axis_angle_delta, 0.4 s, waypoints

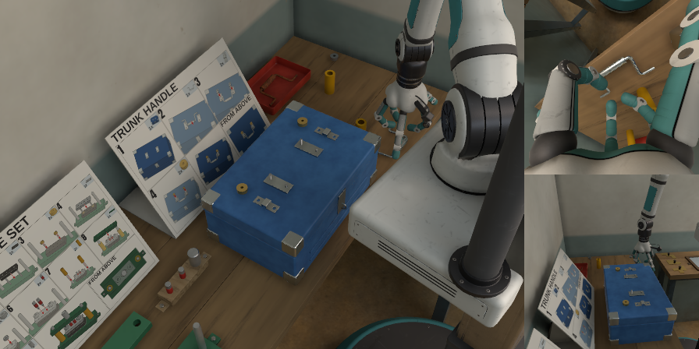R 367 -293 78, 0 0 -100, 99 16 0, 30, tips 0 -23 132, 113 -37 129, 13 19 133, -14 18 133, -113 -37 129. Base. Camera -197 744 1213, 48 -45 -75, -73 -68 -5

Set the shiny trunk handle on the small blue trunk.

position: -0.6 0.4 -7.5; rotation: -0.28 -0.10 -0.95 0.6; gripper: 3.0; thumb: 0.0 0.0 0.1; middle: 0.0 0.0 0.0; ring: 0.0 0.0 0.0; little: 0.1 0.0 0.1
base: 0.0 0.0 0.0
